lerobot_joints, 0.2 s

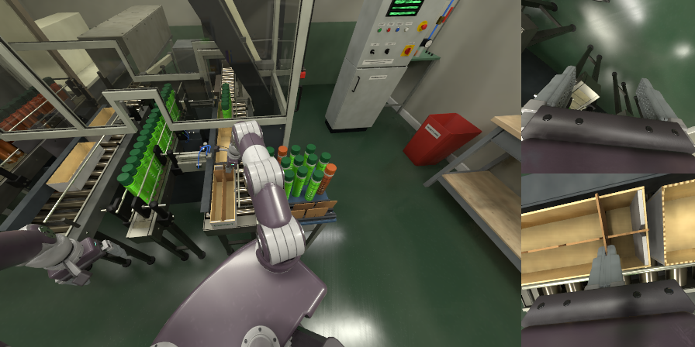R joints 27 60 15 64 31 40 78, 555 -359 152, 22 27 -94, 77 -63 0, 2. L joints 4 16 18 109 0 37 -4, 411 214 309, 0 0 -100, 0 100 0, 94. Torso joints 843. Base. Head -45 52. Camera -4 -54 907, 43 -44 -79, -71 -71 0
{"right_j1.pos": 27.3, "right_j2.pos": 59.9, "right_j3.pos": 15.5, "right_j4.pos": 64.4, "right_j5.pos": 31.5, "right_j6.pos": 40.2, "right_j7.pos": 77.6, "right_grip.pos": 2, "left_j1.pos": 4.1, "left_j2.pos": 15.6, "left_j3.pos": 17.9, "left_j4.pos": 109.3, "left_j5.pos": 0.0, "left_j6.pos": 37.3, "left_j7.pos": -4.1, "left_grip.pos": 100, "t1.pos": 843.2, "forward.pos": 0.0, "left.pos": 0.0, "turn_left.pos": 0.0, "pan.pos": -45.0, "tilt.pos": 52.0}

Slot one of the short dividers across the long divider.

{"right_j1.pos": 27.3, "right_j2.pos": 60.0, "right_j3.pos": 15.4, "right_j4.pos": 64.3, "right_j5.pos": 31.4, "right_j6.pos": 40.4, "right_j7.pos": 77.7, "right_grip.pos": 0, "left_j1.pos": 4.1, "left_j2.pos": 15.6, "left_j3.pos": 17.9, "left_j4.pos": 109.3, "left_j5.pos": 0.0, "left_j6.pos": 37.3, "left_j7.pos": -4.1, "left_grip.pos": 100, "t1.pos": 843.2, "forward.pos": 0.1, "left.pos": 0.0, "turn_left.pos": 0.0, "pan.pos": -44.9, "tilt.pos": 52.0}
